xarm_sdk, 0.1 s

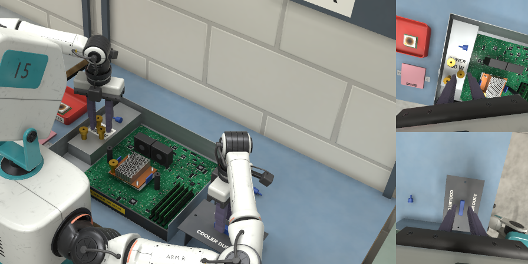R 378 -357 81, 0 0 -100, -100 -3 0, 35. L 446 113 87, 0 0 -100, 40 -91 0, 35. Base. Camera -529 -819 1265, 64 40 -66, 58 -81 7
right.set_servo_cartesian([377.7, -356.5, 81.0, -180.0, -0.2, -88.5])
right.set_gripper_position(229)
left.set_servo_cartesian([446.5, 113.0, 86.9, 179.7, 0.0, 23.9])
left.set_gripper_position(229)
base.move(0.0, 0.0, 0.0)

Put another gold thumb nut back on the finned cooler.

right.set_servo_cartesian([377.8, -356.5, 80.7, -180.0, -0.2, -88.4])
left.set_servo_cartesian([450.2, 119.0, 86.9, 179.7, 0.0, 38.4])
base.move(0.1, -0.1, 0.0)
